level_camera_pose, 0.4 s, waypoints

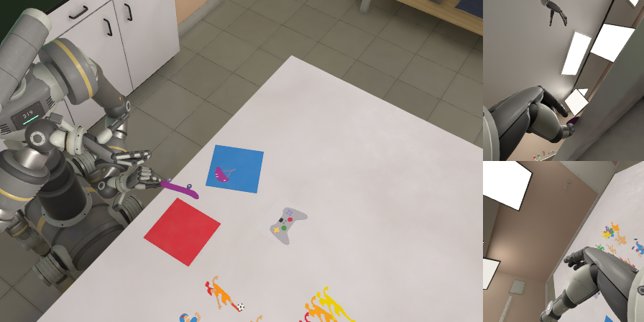R -213 850 666, 85 -11 51, 51 38 -77, 81, tips 13 -10 103, 18 89 104, 3 90 105, -11 90 102, -24 88 86. L -248 1395 888, 99 15 -2, -15 99 0, 6, tips 13 -26 104, 13 -52 104, 5 -37 62, -8 -34 55, -18 -33 50. Camera 1397, 2 82 58, 100 -2 0
R447713416585489551551538423081t500500500i500500500m500500500r500500500l500500500 L438849472599515498485599500006t500500500i500500500m500500500r500500500l500500500

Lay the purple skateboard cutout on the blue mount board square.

L440849472599516498484599500000t501496499i501504499m500500499r500499499l500500499
